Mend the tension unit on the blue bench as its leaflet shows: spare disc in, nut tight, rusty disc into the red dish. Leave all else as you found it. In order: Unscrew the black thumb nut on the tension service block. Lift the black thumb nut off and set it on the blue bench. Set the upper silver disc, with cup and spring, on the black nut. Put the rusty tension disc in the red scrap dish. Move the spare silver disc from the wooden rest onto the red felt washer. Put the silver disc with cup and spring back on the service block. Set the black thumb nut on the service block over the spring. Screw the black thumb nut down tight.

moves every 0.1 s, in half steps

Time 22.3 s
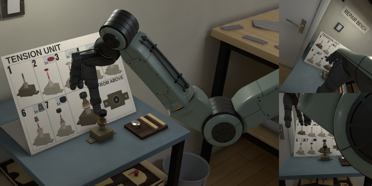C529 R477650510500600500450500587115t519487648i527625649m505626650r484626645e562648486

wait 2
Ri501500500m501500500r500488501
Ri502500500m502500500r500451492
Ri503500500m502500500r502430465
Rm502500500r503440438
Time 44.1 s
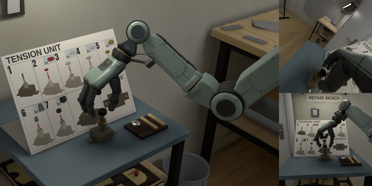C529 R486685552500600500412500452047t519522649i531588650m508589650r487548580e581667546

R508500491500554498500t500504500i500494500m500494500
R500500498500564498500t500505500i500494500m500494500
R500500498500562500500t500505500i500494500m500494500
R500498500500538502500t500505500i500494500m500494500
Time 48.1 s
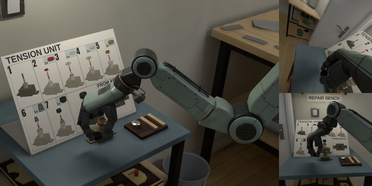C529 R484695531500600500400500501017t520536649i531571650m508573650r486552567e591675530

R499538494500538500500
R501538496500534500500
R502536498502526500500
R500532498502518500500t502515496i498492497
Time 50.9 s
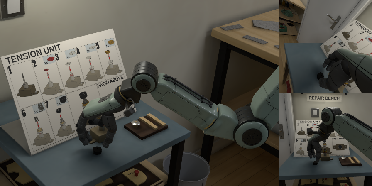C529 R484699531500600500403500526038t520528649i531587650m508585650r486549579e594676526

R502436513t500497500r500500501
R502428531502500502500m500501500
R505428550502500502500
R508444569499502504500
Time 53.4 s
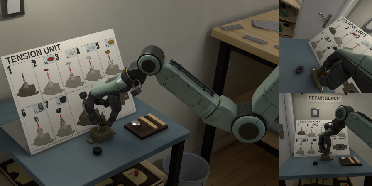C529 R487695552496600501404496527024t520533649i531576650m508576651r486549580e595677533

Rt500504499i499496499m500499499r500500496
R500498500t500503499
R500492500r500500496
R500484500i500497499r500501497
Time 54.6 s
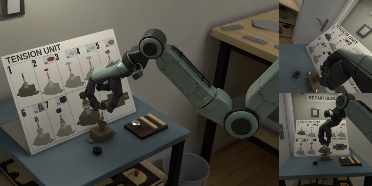C529 R487681552496600501404496527024t520533648i531574650m508576650r486550574e590674534

R498480475
R496490457
R495506440
R494522434
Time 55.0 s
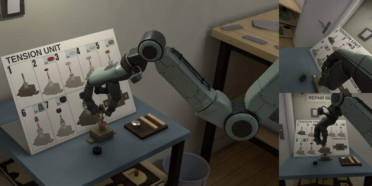C529 R486681541496600501404496527024t520533648i531574650m508576650r486550573e588674531

R495538440t500504499r500500499
R497550453t500505499m500497499
R498562465
R498562477t501505499
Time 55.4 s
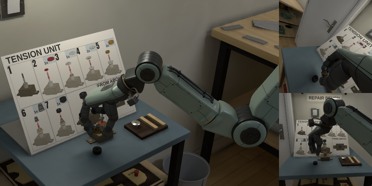C529 R485693532496600501404496527023t520533648i531574650m508576650r486550572e593676526

R500552488i499497499r500500499
R501536494t501504499m500498499
R500516500i499497500
Rr500500501
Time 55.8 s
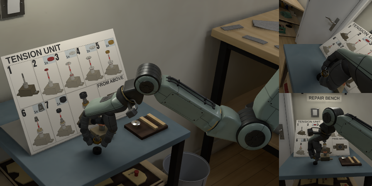C529 R484699530496600501404496527023t520533648i531574650m508576649r486550571e596677525

Rm500499500
hold
hold
hold
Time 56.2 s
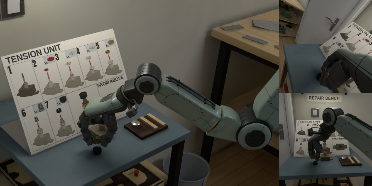C529 R484699531496600501404496527023t520533648i531574651m508576650r486550572e596677526

R502516498
R504530499
R502530498
R500520500
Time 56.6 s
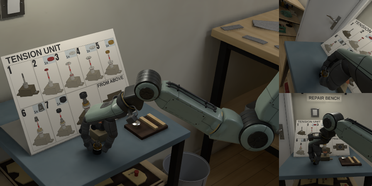C529 R485704530496600501404496527023t520533648i531574651m508576650r486550572e598678525

R500510500
hold
hold
hold
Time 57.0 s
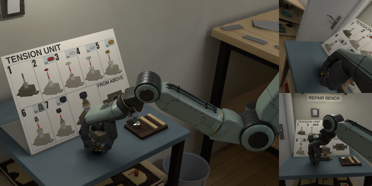C529 R485705530496600501404496527023t520533648i531574651m508576650r486550572e599678525

Rt499503499i500498499
Rt500501500i500499500m500499500
Rt500499500i500501500m500501500
hold
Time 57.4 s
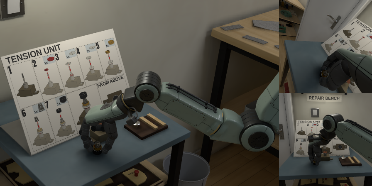C529 R485705530496600501404496527025t520532648i531575651m508577650r486550572e599678525

Rt500499500i500501500m500502500
Rt500499500i500502500
Rt500497500i500503500m500503500
Rt500493500i500508500m500507500r500499502
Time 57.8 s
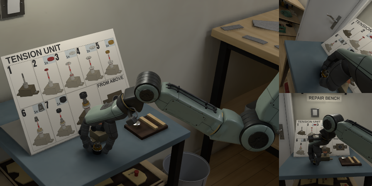C529 R485705530496600501404496527030t520530648i531578651m508579650r486550572e599678525

Ri500510500m500508500r500499505
Rt500496500r500499505
Rt500500501i500503499r500500504
Rt500501500r500500503
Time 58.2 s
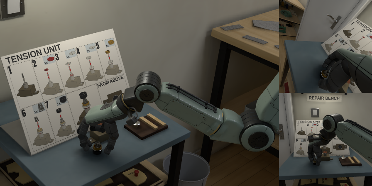C529 R485705530496600501404496527042t520525649i531586650m508586650r487549578e599678525

R500496500
R500482500t500501500
R500464500
R500452500
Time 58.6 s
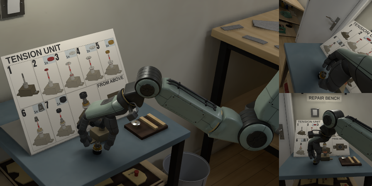C529 R485700530496600501404496527041t520526649i531586650m508586650r487548580e597678525

R502446502
R502440513
R501436529
R503442560
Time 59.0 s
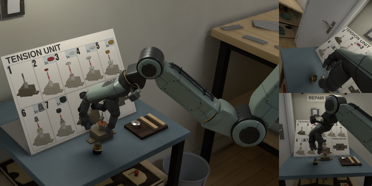C529 R485686535495600501404495526041t520526649i531586650m508586650r487548580e592676527

R507458585
R507484585
R506510568
R503542537
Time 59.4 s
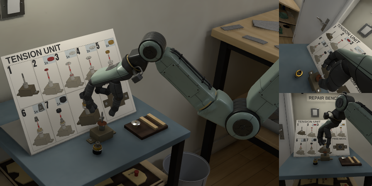C529 R487685552496600500404496527041t520526649i531586650m508586650r487548580e591674534

R500564510
R500558500
R500536498
R500516498
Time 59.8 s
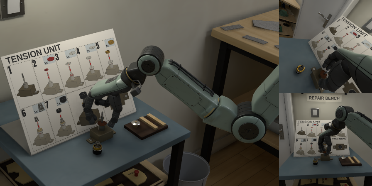C529 R487696552496600501404496527041t520526649i531586650m508586650r487548580e595677533

hold
R500500500
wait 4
R502500502
hold
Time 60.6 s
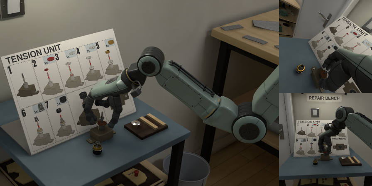C529 R487696552496600501404496527041t520526649i531586650m508586650r487548580e596677533

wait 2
Rt500504500i500498500m500496500
R498498498t500505500i500496500m500494500
Rt500505500
R500500500t500505500i500496500m500494500
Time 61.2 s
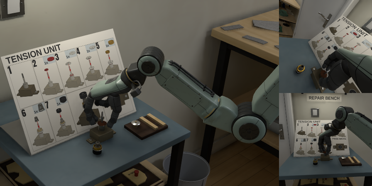C529 R487696552496600501404496527032t520531649i531583650m508581650r487548580e596677533

Rt500504500i500496500m500494500
Rt499504500i500496500m500494500
Rt499500500i500496501m500494500
Ri500496500m500499499
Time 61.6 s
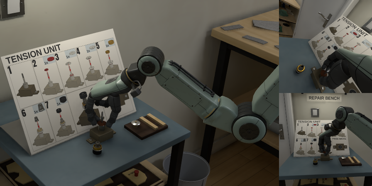C529 R487696552496600501404496527025t520533649i531578650m509576651r487548580e596677533

Ri500495500
Ri500494499
Rt500502500i500499500m500499500
Rt501507498i499499499m500497499r500500499
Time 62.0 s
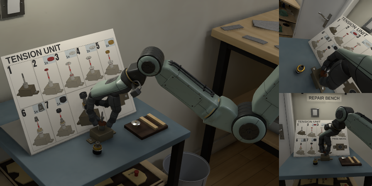C529 R487696552496600501404496527024t519532649i531574650m509576650r487548580e596677533

R500496500t501508498r500500496
R500490500i499498499
R500480500t500504500r500500496
R500472500r500501497
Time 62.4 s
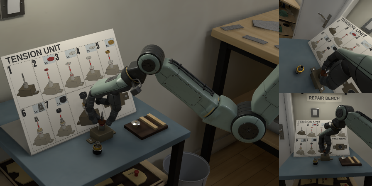C529 R487694552496600501404496527022t520534649i530576650m509575650r487549576e595677533

R500466500
R500466500
R502468500
R500470500
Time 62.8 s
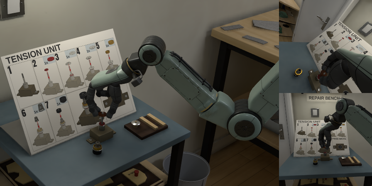C529 R487686552496600501404496527022t519534649i530575650m509575649r486550573e592675534

R500472500
R500474500
R511476508502498502500
R529478522504494509500
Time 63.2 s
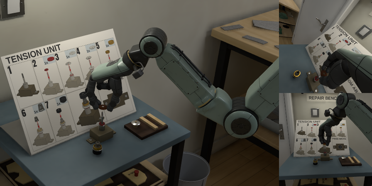C529 R487680553495600502404495526022t519534649i530575650m509575649r486550573e590674534

R552484540509492516500
R571488556512488523500
R581492570513486527500
R579498578515486527500t500506499r500500499
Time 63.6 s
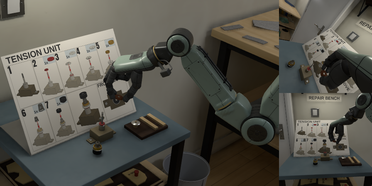C529 R501677565478597509404477516022t519534649i530575650m509575649r486550573e607681536

R572502583516488525500t500506498i500497499
R566506583516488525500r500500498
R559508588518488526500m499497499
R552510593520488524500i500497500r500501499
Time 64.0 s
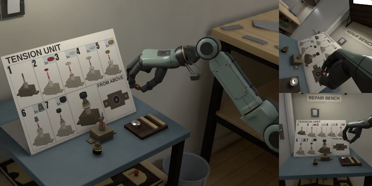C529 R515677583458589518410457503022t519534649i531575650m508575649r487550572e625685533

R543512599517488519500
R529514605513490508500
R511514606510490500500
R493516604509488496500
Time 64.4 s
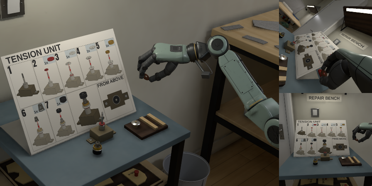C529 R522680606448583523414449490021t519535649i531575650m508575649r486550571e625684540

R475516601509490496500
R456516594511492496500
R436518582513490496500
R419518566513490496500
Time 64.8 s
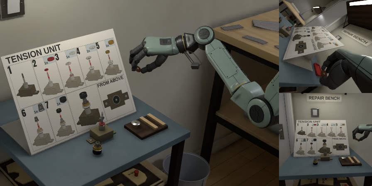C529 R513684628449582524414453478021t519535649i531575650m508575649r486550571e614678558

R407518550513490496500
R400516534513490496500
R394516523513492496500
R392516511513492494500
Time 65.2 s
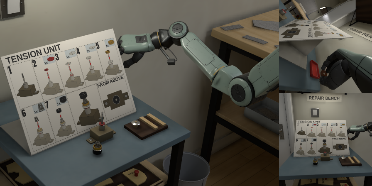C529 R492688638449582528415458468021t519535649i531575650m508575649r486550571e599667571

R392516500513492496500
R396516491509494498500
R411518486504496499500
R435520486
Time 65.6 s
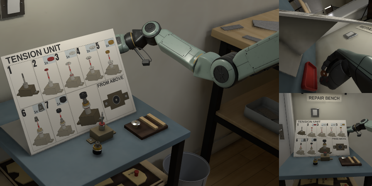C529 R470692638450581530416462461021t519535649i531575650m508575649r486550571e584655577

R464518487502500500500
R485508491
Rt499504499
Rm501498500
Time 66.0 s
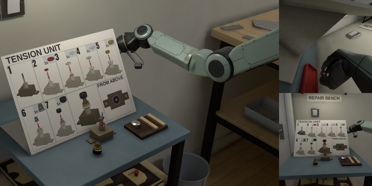C529 R465694637450581531416463461021t519534649i531575650m508575649r486550571e581652577

Rr500499501
hold
R498504498
R498522498
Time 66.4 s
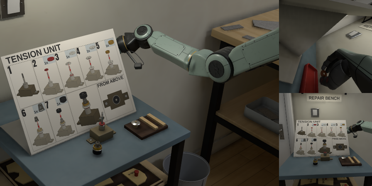C529 R465694636450581531416463461022t519534648i531574650m509575650r487550572e581652577

R500544500
R500548500
R500536500
R502518500
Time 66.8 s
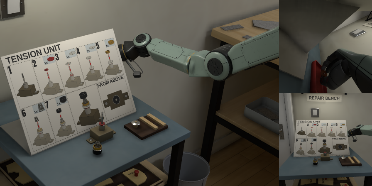C529 R464703636450581530416463461022t519534648i531574650m509575650r487549572e580650578

R502506500
Rt501504500m499497499r500500501
hold
Rt501503500i499498499
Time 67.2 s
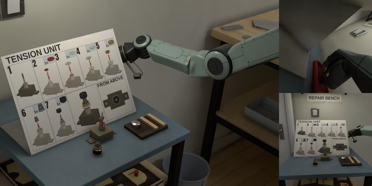C529 R465704636450581531416463461021t519534649i531574650m508575650r487549573e580650578

Rt500501500i500499500m500499500
Rt500500499i500501500m501501500r500500499
Rt500499499
Ri500501500m501501500
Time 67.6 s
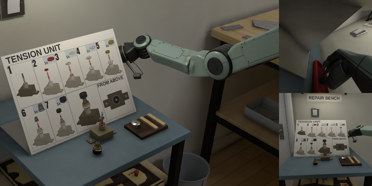C529 R465704636450581531416463461023t518534648i531576650m509577651r487550572e580650578

R500500500t500498500i500501500m500501500
Rt500496501i500503500m500503500
Rt500492501i500508500m500508500r500500502
Rt501491501m500507500r500499505
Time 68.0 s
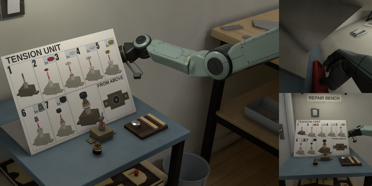C529 R465704636450581531416463461029t518532648i531579650m509580651r487549573e580650578

Rt502491500m499504499r500499506
Rt503492500
Rt503492501r500500503
R500502500t503493501
